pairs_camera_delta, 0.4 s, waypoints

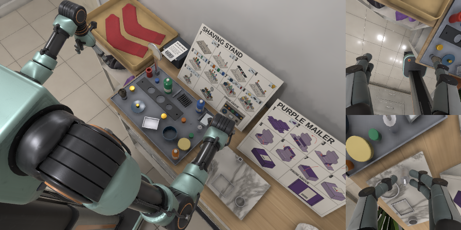R 166 134 997, 2 42 91, 95 -29 12, 25, tips 0 -22 146, 12 20 146, -12 20 147. L -352 -263 1048, 0 42 91, 88 43 -20, 126, tips 0 75 145, 12 -74 147, -12 -74 147. Base. Camera 1032, 0 -41 -91

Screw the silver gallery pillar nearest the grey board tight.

R: position x=+2 y=+1 z=+0 rotation rx=-0.8 ry=-22.6 rz=-47.8 grip=+1 thumb thumb_x=+0 thumb_y=-1 thumb_z=-1 index index_x=+0 index_y=+0 index_z=+0 middle middle_x=+0 middle_y=+0 middle_z=+0 | L: position x=+0 y=+0 z=+0 rotation rx=+0.0 ry=+0.0 rz=+0.0 | base forward=+0 left=+0 turn_left=+0.0
